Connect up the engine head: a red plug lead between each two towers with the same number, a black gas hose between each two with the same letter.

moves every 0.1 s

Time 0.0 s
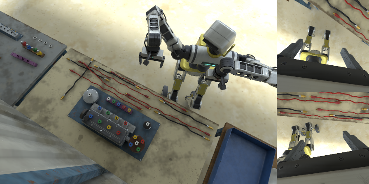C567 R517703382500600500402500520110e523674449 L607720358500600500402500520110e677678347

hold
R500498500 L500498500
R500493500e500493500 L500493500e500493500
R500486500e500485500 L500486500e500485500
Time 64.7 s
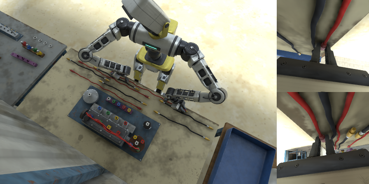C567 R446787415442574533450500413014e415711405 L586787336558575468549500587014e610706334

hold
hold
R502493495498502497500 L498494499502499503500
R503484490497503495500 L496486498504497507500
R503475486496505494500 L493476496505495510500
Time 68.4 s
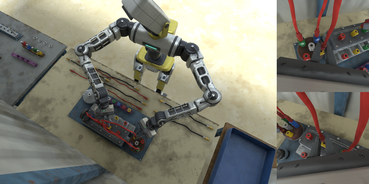C567 R452749299510566426401500487014e415703404 L494751284435566462450500586014e596697328

hold
hold
hold
hold
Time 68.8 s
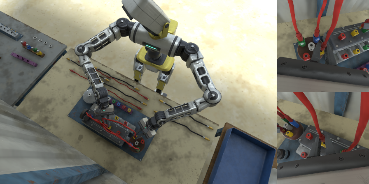C567 R452749299510566426401500487014e415703404 L494751284435566462450500586014e596697328

R501505500499500500500 L500505501
R502510501 L500510501499500500500
R502512501499499499500 L500511501
R501511500 L500510500
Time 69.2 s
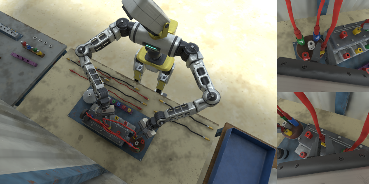C567 R452753299511565425401500486014e415706404 L494755284435565462450501586014e596699328

R499512500501500500500 L500511500501500499500
R500513501 L500512500501500498500
R500510501 L501510500
R499508500502500500500
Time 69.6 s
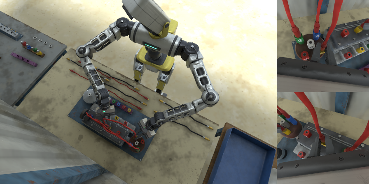C567 R452755299511565424401500486014e415708405 L494757284435566462450501586014e595700327

hold
hold
R499515500503501501500 L502515499502499498500
R499523501504501501500e504505496 L503523500503499497500
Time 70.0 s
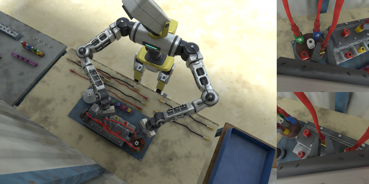C567 R452756299510565425401500486014e415708404 L494758284435565461449500586014e595701327

R498527501505500500500e504505496 L503527500503500496500
R498534501507500500500e505508496 L504534500504500494500
R498533501e505507495 L504531500
hold
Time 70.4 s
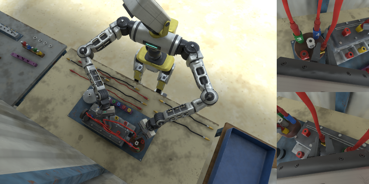C567 R452757299511565425401500486014e416708403 L494760284434565461450500586014e594702327

hold
hold
hold
R499515501504500500500 L502514500502500496500
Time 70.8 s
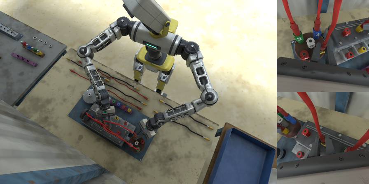C567 R452757299511565425401500486014e416708403 L494760284434565461450500586014e594702327

R500500500501500500500 L501500500500500498500
R500497500500500500500 L500497500500500499500
hold
hold
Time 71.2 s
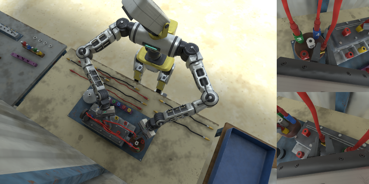C567 R452757299511565425401500486014e415708404 L494759284435566462450500586014e595702328

R500499501 L500499501
hold
hold
hold
R500500501500500500510 L500500501500500500510
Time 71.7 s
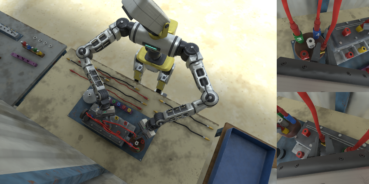C567 R452757299511565425401500486014e415708405 L494759284435566462450501586014e595702328

R500500501500500500508 L500500501500500500508
L501500500
hold
hold
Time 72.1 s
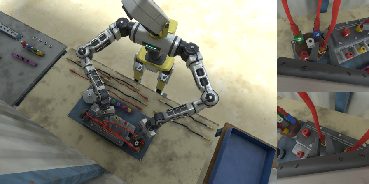C567 R452757299511565425401500486023e415708404 L494759284435565462450501586022e595702328

R500500501
hold
R499495505 L505495503
R498487513501499500500 L512487507501501499500
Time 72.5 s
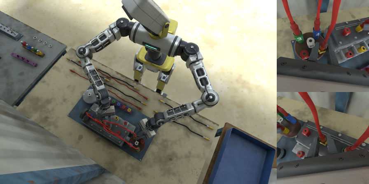C567 R452757300511565425401500486022e414708405 L494759284435566462450501586022e596702328

R495481522505497501500 L517480511502503495500
R491479529510495502500 L519479514504506491538
R486482533513493503500 L517483516506509489500
R483486535514492503538 L512487517507510487500
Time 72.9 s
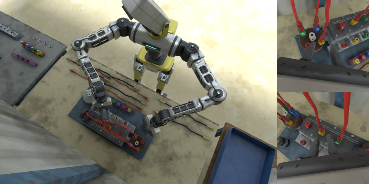C567 R449748310513572432402500481022e409699412 L502751289439573468455501589043e602694330

R479490536515491503500 L507490517506510486500
R475492537515490504500 L504492518505510485500
R473494538515490505500 L503495518505510485500
R471496538515491505500 L501497518505510485500
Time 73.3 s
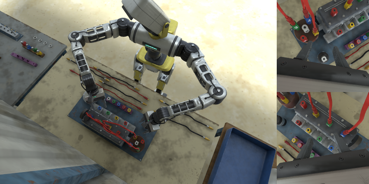C567 R439744326516586451405499468060e405694421 L505747297452586484469501595060e598688329

R469498539515492506500 L500499517504510485500
R468500539515491506500e496492515 L499501517503510485500
R468502540515491507500e496492516 L499502518502510485500e475489497
R467503540514491507500e497494516 L499503518502510485500e474490497
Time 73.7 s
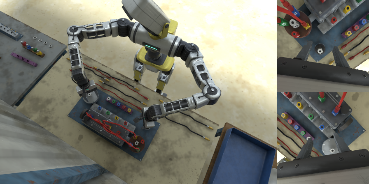C567 R424744345512596475411500454060e403691429 L505747306474596496487501599060e588684327

R467504540514491507500 L499504518502510485500e473491498
R467507540514492508500 L499507518501510485500
R467508540513492509500 L499507517500510485500
R467509540512491509500 L498508518499510485500
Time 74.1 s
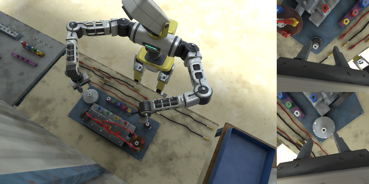C567 R410746362503600496418500443060e401690436 L505749313496600500502500600060e577681326

R467511540512491510500 L498510518499510485500
R467512540512491510500 L499511518499510484500
R467514540512491510500 L499512517498510485500
R467515539512492511500e499503518 L498513517497510485500
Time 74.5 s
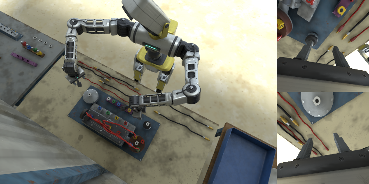C567 R395751380488598513427500432060e401692445 L504754321519598496517500598060e563681327

R468516539511492511500e500503519 L498514518496510485500
R468517539510491511500e501502521 L498515518496510486500
R467518539510491512500e501506522 L499516518496510486500
R468518538510491512500 L499516517495510486500
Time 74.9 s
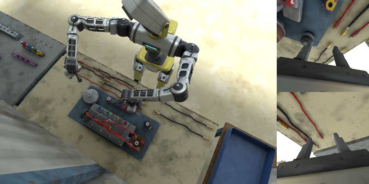C567 R381758397468592525437499423060e401694454 L503760329539591486532500595060e549683331

R469521539509492512500 L498518517494510486500
R469522538508492512500 L498519517494509487500
R472522534507493510500 L498518515495508489500
R476520529506494509500 L499517513496507491500e475511515
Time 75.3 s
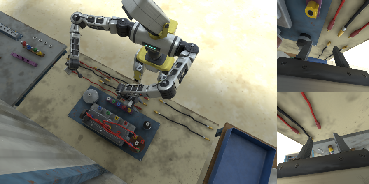C567 R368768413451581531446500416060e402697463 L502768336553580473545501589060e535689337

R482515521504495507500 L499514510497505493500
R488510514503497505500 L499509507497503496500
R494505507 L500505503499502498500
L500502501
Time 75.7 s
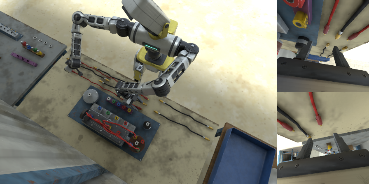C567 R362773419443576532451500413060e403699466 L502772339557575467550500586060e529692341

L500500500500500500500
R500500500
R500501500500500500465 L500500500500500500463
R501505499 L500505500
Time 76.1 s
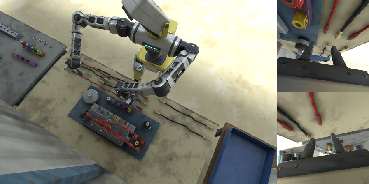C567 R362773420443576532450500413030e403699466 L502772339557575467550500586033e529692341

R503510499 L501510500
R504514499 L501515500500499501500
R503517498 L500518501
R503519498 L500519501
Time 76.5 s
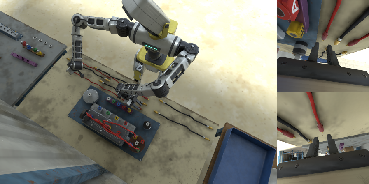C567 R363780419443575532450500413025e402700463 L502779340557575467550500587023e529696341

R502519499 L500519500
R501517500 L500517500e502517500
R501514500 L500514500e502516500
R500510499 L500511500e500512501
